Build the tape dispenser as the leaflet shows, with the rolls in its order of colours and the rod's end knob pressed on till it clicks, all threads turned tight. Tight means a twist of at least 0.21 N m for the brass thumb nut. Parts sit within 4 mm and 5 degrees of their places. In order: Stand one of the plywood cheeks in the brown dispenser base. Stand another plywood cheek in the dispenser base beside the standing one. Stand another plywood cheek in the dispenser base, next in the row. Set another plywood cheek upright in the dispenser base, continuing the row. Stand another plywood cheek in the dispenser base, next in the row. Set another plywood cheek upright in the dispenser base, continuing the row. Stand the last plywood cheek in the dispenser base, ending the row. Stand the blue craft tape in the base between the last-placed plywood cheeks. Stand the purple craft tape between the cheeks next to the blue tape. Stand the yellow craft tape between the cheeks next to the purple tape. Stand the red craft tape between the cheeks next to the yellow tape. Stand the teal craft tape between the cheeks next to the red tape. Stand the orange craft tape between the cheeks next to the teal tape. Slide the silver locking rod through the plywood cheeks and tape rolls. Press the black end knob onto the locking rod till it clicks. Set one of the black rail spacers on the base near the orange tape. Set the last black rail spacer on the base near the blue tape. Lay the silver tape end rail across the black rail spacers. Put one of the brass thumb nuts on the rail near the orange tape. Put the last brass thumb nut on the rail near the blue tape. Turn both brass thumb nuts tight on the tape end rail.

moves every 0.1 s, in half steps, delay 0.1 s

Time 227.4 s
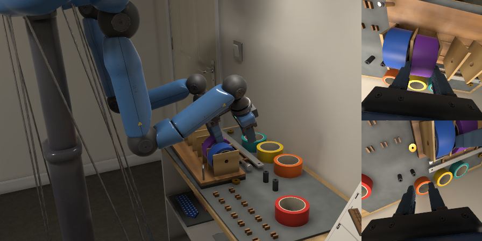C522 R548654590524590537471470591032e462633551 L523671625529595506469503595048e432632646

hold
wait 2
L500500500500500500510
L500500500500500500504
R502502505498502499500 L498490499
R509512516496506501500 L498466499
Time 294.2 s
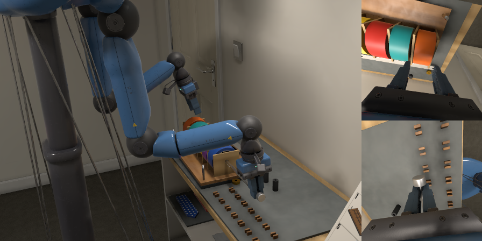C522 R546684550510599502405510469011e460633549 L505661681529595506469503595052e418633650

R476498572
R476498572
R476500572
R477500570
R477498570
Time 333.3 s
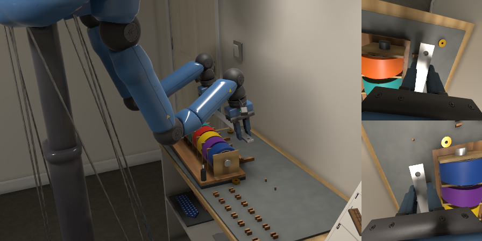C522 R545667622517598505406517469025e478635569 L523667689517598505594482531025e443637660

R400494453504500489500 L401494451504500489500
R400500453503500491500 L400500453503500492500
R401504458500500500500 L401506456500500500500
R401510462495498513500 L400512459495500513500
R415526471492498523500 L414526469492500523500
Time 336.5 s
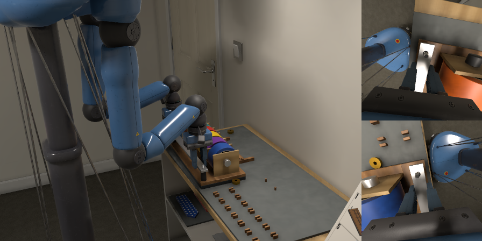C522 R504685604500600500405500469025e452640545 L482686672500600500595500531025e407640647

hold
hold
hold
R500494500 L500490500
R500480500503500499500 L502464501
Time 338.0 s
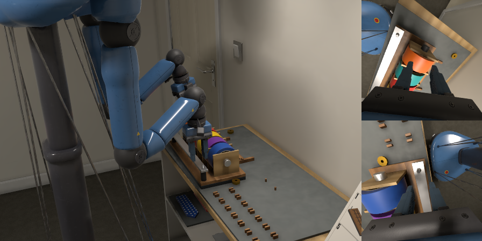C522 R504678604501600501405502469035e452640546 L501659683520598505574481564040e424640653

L555500535491462501500
L555498535492464499500
L555498535490464498500
L555498535490464498500
L555500537492464499500
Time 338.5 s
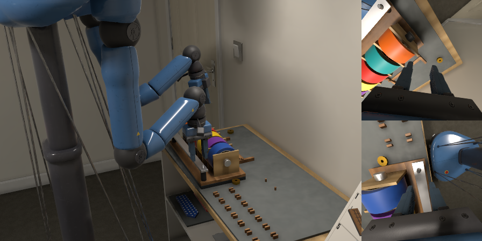C522 R504678604501600501405502469035e452640546 L518659694518598503544489589040e443636662

L555500535492462499500
L555504535492462499500
L554514534492464499500
L552534532492466497500
L547566530495470496500
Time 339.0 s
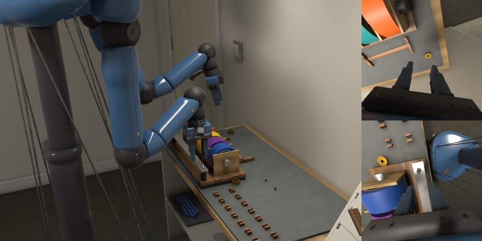C522 R504678604501600501405502469035e452640546 L531661702518598501514496599040e454631668

L540592525497474497500
L529606519499480497500
L521600514499486497500
L512582509501490498500
L507554505501494498500
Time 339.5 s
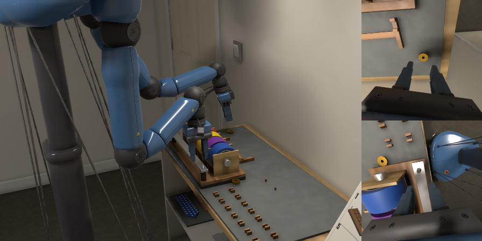C522 R504678604501600501405502469035e452640546 L542687709519598501490500599040e460628672

L504524501
hold
hold
L498500499
hold
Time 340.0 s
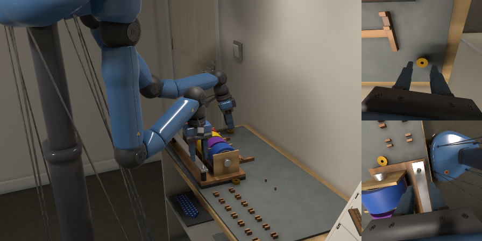C522 R504678604501600501405502469035e452640546 L543692709519598502488500599040e460628672

R500498500502500501505
R504482499506500496500 L500512500
R509462499510498491500 L500530500
R523438496517498487500 L500536500
R541420492526498486500 L500532500500500500460
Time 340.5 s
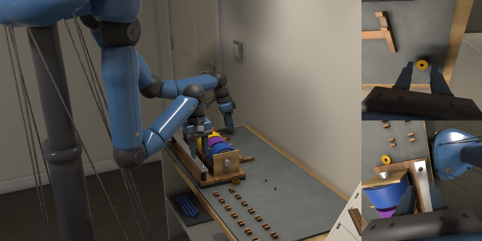C522 R506672604506600507405508469040e451640545 L543696709519598502488500599040e461627672

R565430485527496491500 L500520500
R587456478525494496500
R595492473522494504500
R594522470518494509500
R573554475510496512500
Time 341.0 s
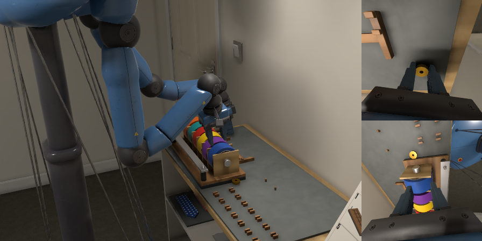C522 R524660600509595529407518468040e456640550 L543700709519598502488500599029e461627672

R547582483505498515500 L500498500
R525600490500498517500 L498478499
R511606493498498518500 L498450499
R503588497496500516500 L491422497500496500500
R501564496497500509500 L484404492500490500500
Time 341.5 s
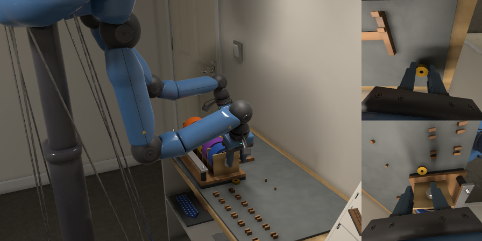C522 R536685595492594534406504466040e466640552 L542692709520598502488500599029e459628671

R501534496498500506500 L478396490500488500500
L472396488500486500500
R498500499 L462404482500480500500
L449420477498472499500
L439450474498466499500
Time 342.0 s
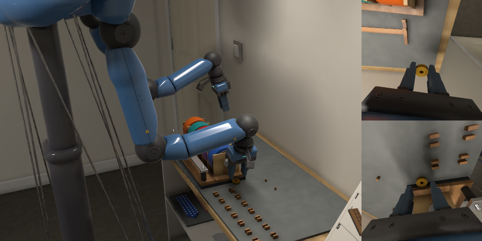C522 R537691595488594533406500466040e467640553 L536668706520598505476500597029e455631669

L434478472499464497500
L432492469499462497500
L432498469499462497500
L432500469499464497500
L434500472501464498500
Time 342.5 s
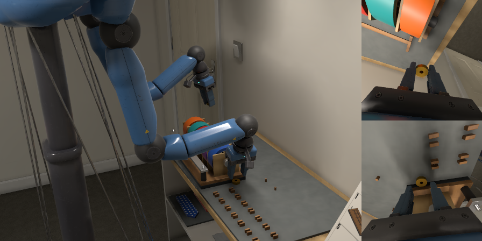C522 R537691595488594532406500466040e467640553 L516661698520597512442502581029e437638659

L434500472499464497500
L432500469499464497500
L432500469499464497500
L434500472499464497500
L434506472498464499500
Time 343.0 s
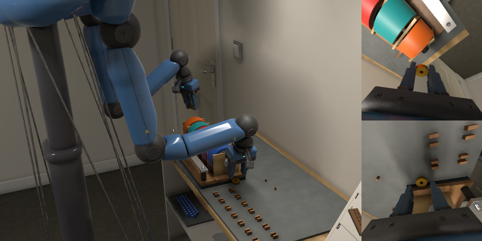C522 R537691595488594532406500466040e467640553 L500661690518597517420504560029e424640653

L432514469499464502500
L436530471498466506500
L441548474497470509500
L458554481497478509500
L476550489496488505500
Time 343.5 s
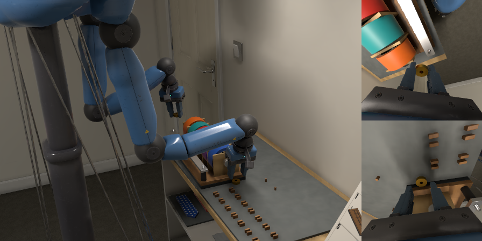C522 R536691595488594532406500466040e467640553 L482667683509598520405502531029e407640647

L489532496
L496512499499498502500
hold
hold
R500516500
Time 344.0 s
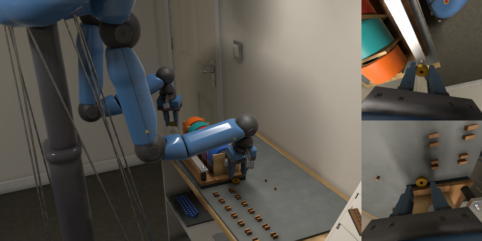C522 R537691595488594532406500466040e467640553 L479675681504598519403499525029e403639646

R500532500 L500498500
R498536499
R500532500
R500518500
hold
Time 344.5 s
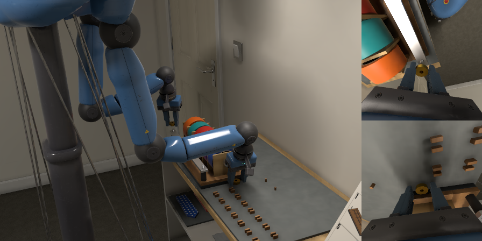C522 R536699595488594532406500466040e467640553 L479674681504598519403499525029e403639646

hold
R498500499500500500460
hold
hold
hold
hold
